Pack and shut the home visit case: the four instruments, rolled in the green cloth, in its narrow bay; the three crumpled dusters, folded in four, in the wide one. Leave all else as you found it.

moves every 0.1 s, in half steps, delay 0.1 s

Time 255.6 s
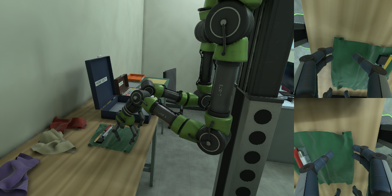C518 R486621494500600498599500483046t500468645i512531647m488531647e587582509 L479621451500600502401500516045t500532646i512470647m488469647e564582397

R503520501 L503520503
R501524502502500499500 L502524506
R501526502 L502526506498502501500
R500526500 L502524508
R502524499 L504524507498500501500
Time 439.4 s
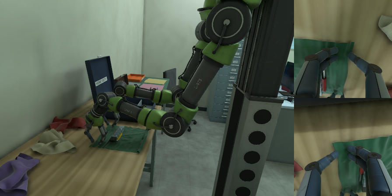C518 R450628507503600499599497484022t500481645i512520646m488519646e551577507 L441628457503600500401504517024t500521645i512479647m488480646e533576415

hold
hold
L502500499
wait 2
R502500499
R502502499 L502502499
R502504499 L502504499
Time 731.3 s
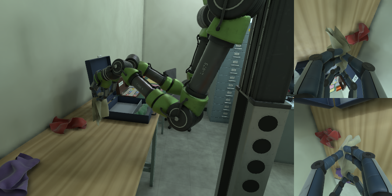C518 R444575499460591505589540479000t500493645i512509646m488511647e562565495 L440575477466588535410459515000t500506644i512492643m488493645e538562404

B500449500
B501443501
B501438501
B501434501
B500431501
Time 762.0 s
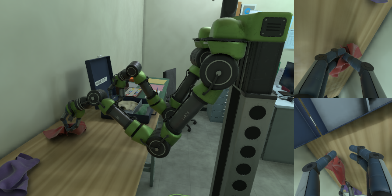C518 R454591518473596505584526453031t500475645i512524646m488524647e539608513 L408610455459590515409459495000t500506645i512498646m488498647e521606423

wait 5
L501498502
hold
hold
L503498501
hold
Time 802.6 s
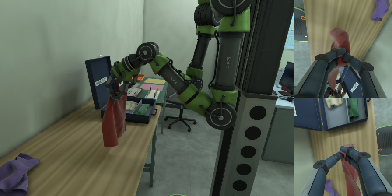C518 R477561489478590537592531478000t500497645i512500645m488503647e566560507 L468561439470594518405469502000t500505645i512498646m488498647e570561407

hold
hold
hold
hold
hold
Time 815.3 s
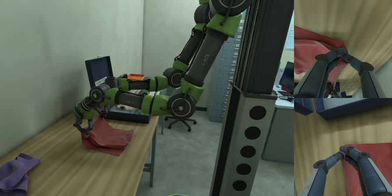C518 R437612503495594533596513477000t500497645i512500645m488503647e539551505 L428612449488598518401487502000t500505645i512498646m488498647e536557416

R454536519501500510500 L454536519501500510500
R455536523499500511500 L454536521499500511500
R455534525498498513500 L453534525500500513500
R455530529498498513500 L454530527500500513500
R456526533496498514500 L455528531500500513500
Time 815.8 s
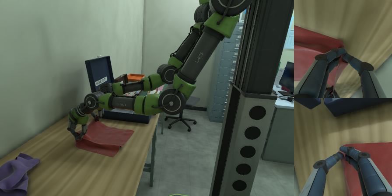C518 R427620507490594534595519477000t500497645i512500645m488503647e530546505 L418620453482597517402481502000t500505645i512498646m488498647e528554419

R456522535496498514500 L456522533500500515500
R459518536496498514500 L458518534500500515500
R464512532496498514500 L464512532502500512500
R475508527497498511500 L475506527501500510500
R483502520499498509500 L483502520
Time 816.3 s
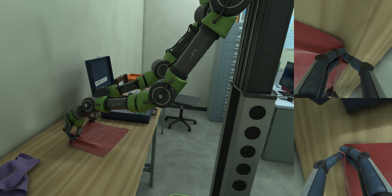C518 R417625514480593531593528477000t500497645i512500645m488503647e521539507 L408625460473595518404472502000t500505645i512498646m488498647e518548424

hold
hold
hold
L502498499
R504498501
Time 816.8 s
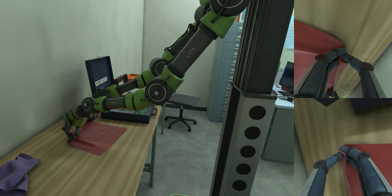C518 R415626516477592531593531478000t500497644i512500646m488503647e520538507 L406626462471594518405470502000t500505645i512498646m488498647e516547425

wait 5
R504494501
hold
hold
hold
hold
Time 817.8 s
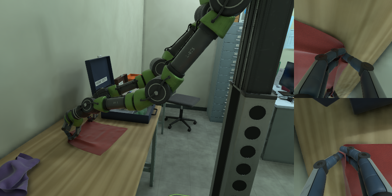C518 R415626516477592531593531478000t500497644i512500646m488503647e520538508 L406626462471594518405470502000t500505645i512498646m488498647e516547425

R508492499501500504500 L506492498499502504500
R514486498502502506500 L510488497500504506500
R527480493503502510500 L520480496499506511500
R541476491502504514500 L529476493500506515500
R556476486504504518500 L539476490501508516500
R566478483504506518500 L546478487502508518500
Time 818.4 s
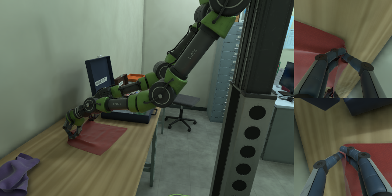C518 R419623515472591532590536477000t500497644i512500646m488503647e532547508 L409623461466592519407464505000t500505645i512498646m488498647e524552422

R572482481505506517500 L551484488502510518500
R576488480505506515500 L553490487501508516500
R577494480504506513500 L553496487502508514500
R577498480504504511500 L553498487502506512500
R577500480504504511500 L553500487502506512500
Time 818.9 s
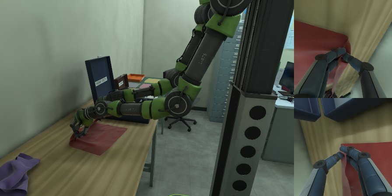C518 R432620512464586536585546475000t500497644i512501646m488503647e547555509 L417620459457588522411455509000t500505645i512498646m488498647e536557418

R577502480503504510500 L553500487501506510500
R577502480503504510500 L553502489501506510500
R577502480504504507500 L553502487501506510500
R576506480502504508500 L551506490
R572508481502504508500 L549508489502504508500
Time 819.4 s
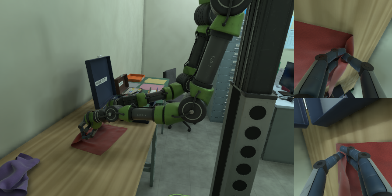C518 R447620508460583538581552474000t500497644i512501646m488503647e562559510 L428620457452584524415448512000t500505645i512498646m488498647e549560414

R566510483 L546510492502504506500
R562512484502502506500 L543512491502504506500
R560514485 L541512491
R558516486503502503500 L539514492501502504500
R552516486 L537512492501502504500
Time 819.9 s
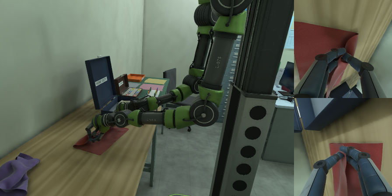C518 R461623504457581540578556473000t500497644i512501646m488503647e574561514 L437623454449582526418445514000t500505645i512498646m488498647e559562410

R547514489501502504500 L534512494
R535510491 L526510496
R525508494 L518506498
R516504497 L513504500501500502500
hold
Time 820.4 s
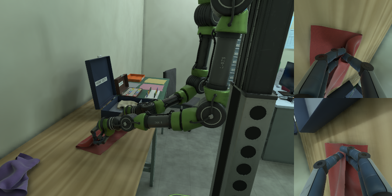C518 R469625502455579541577557473000t500497644i512501646m488503647e577562515 L443625453448581527419443515000t500505645i512498646m488498647e563562409

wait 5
R500500500
hold
L500498500498500501500
R500500500
hold
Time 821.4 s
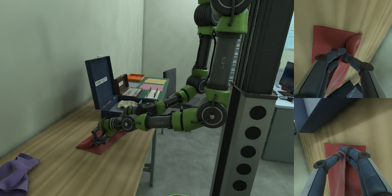C518 R469626502456580541577557473000t500497644i512501646m488503647e577562515 L443625453448581527419443515000t500505645i512498646m488498647e564562409

L503498501
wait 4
Rt500528481 Lm500525485
Rt500521486i500485491m500481489 Lt500478486i500515490m500518489
Rt500503496i500501497m500498496 Lt500497496i500498497m500499496
Rt500487500i500514500m500512499 Lt500514500i500483500m500485499
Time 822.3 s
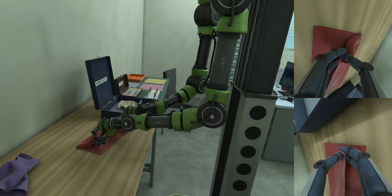C518 R469626502456580541577557473000t500497644i512501646m488503647e577562515 L443625453448581527419443515000t500505645i512498646m488498647e564562409

Rt500483502i500517502m500515500 Lt500519501i500481501m500480500
Rt500481503i500518503m500517501 Lt500521502i500480502m500479501
Rt500489502i500510502m500510501 Lt500511501i500490501m500488501
Rt500497500i500503500m500503500 Lt500503500i500497500m500496500
Rt500501500 Lt500499500m500501500
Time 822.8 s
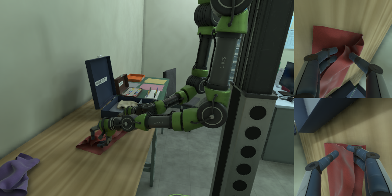C518 R469626502456579541577557473022t500479646i512519647m488519647e577562515 L443625453448581527419443515030t500525645i512477647m488477646e564562409

hold
Rm500499500 Lt500501500m500500501
Rt500501500 Lt500495499i500504499m500504499
Lt500490497i500508498m500508498
Lt500488496i500509497m500509497
Lt500493498i500506499
Lt500499500i500502500m500502500
Lt500510503i500493502m500493502
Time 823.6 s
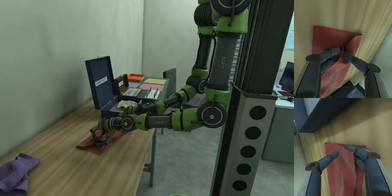C518 R469626502456579541577557473020t500481646i512519647m488518647e577562515 L443625453448581527419443515010t500513642i512486644m488486644e564562409

Lt500510503i500492502
hold
Lt500503501
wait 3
Lt500496500i500504500m500504500
hold
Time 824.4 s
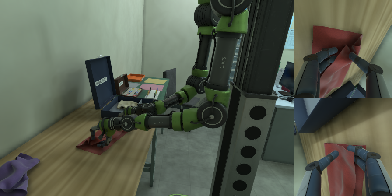C518 R469626502456579541577557473020t500481646i512519647m488518647e577562515 L443625453448581527419443515027t500523645i512478646m488479646e564562409

Lt500496500i500504500
Lt500496500i500504500m500504500
Lt500496500i500504500m500504500
Lt500496500i500504500m500504500
Lt500496500i500504500m500504500
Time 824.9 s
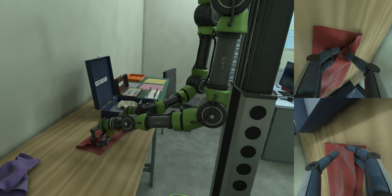C518 R469626502456579541577557473020t500481646i512519647m488518647e577562515 L443625453448581527419443515015t500517645i512484646m488485646e564562409

Lt500496500i500504500m500504500
Lt500496500i500504500m500504500
Lt500496500i500505500m500504500
Lt500496500i500505500m500504500
Lt500496500i500505500m500504500
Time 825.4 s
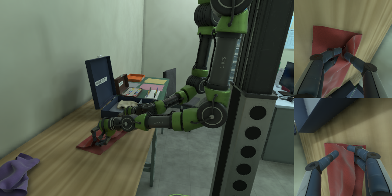C518 R469626502456579541577557473020t500481646i512519647m488518647e577562515 L443625453448581527419443515004t500511645i512490646m488490646e564562409

Lt500496500i500505500m500504500
Lt500496500i500505500m500504500
Lt500496500i500505500m500505500
Lt500495500i500505500m500505500
Lt500495500i500505500m500506500
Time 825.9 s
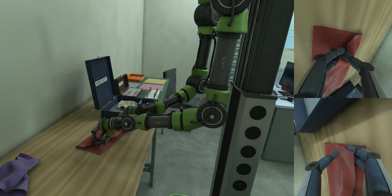C518 R469626502456579541577557473020t500481646i512519647m488518647e577562515 L443625453448581527419443515000t500507646i512496647m488494647e564562409

Lt500497499i500502499m500503499
Lt500484492i500513494m500514494
Lt500473483i500521488m500523487
Lt500468478i500526485m500527484
Lt500470479
Li500522486
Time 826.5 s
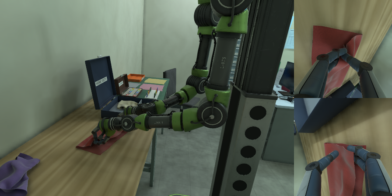C518 R469626502456579541577557473020t500481646i512519647m488518647e577562515 L443625453448581527419443515000t500502644i512502645m488496647e564562409

Lt500473481
hold
Li500518488
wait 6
L504498501500498500500
L506496498499496498500
L510490497499494496500
L511486496499490492500
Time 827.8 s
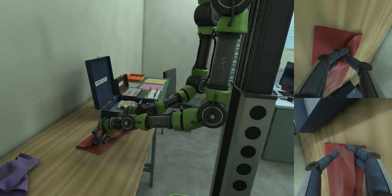C518 R469626502456579541577557473020t500481646i512519647m488518647e577562515 L443625453448581527419443515000t500502644i512504644m488496647e564562409

L517482495499488490500
L520482491499486490500
L524484490499488490500
L528486489499490490500
L530488488499492490500
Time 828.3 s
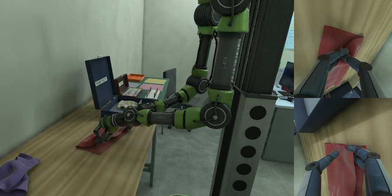C518 R469626502456579541577557473020t500481646i512519647m488518647e577562515 L447622451452585522414449508000t500502644i512504644m488496647e567562408

L530492488499494492500
L529496491
L525500492499498498500
L519502494
L515502495
